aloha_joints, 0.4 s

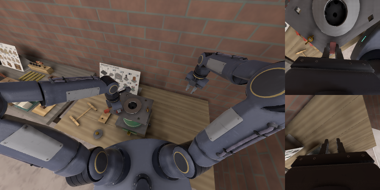R joints -13 15 -28 96 -14 67 43, 427 -344 1106, 0 -1 -100, -79 -61 1, 26. L joints 7 17 34 120 -32 59 -22, 342 127 1057, 0 0 -100, -93 -38 0, 16. Torso joints 587. Base. Camera 45 -5 1592, 60 -4 -80, -6 -100 0
[0.115, 0.291, 0.587, 2.101, -0.552, 1.037, -0.377, 0.15, -0.221, 0.256, -0.489, 1.668, -0.246, 1.171, 0.755, 0.24, 0.587, 0.000, 0.000, 0.000]

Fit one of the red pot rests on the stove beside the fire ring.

[0.115, 0.293, 0.586, 2.103, -0.553, 1.034, -0.376, 0.25, -0.221, 0.256, -0.489, 1.667, -0.246, 1.172, 0.755, 0.24, 0.587, 0.000, 0.000, 0.000]
